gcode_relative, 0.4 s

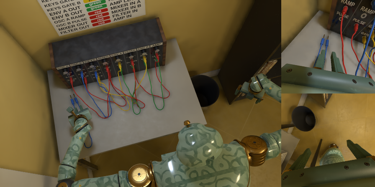R 415 -434 802, 0 -1 -100, -66 -75 1, 110. L 558 497 878, 75 15 -65, 20 -98 0, 18. Base. Camera 34 194 2227, 36 -3 -93, -23 -97 -6

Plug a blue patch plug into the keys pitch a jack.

T2 G91 G1 X45.9 Y12.0 Z-33.2 A-0.1 B0.2 C2.6 S18.5
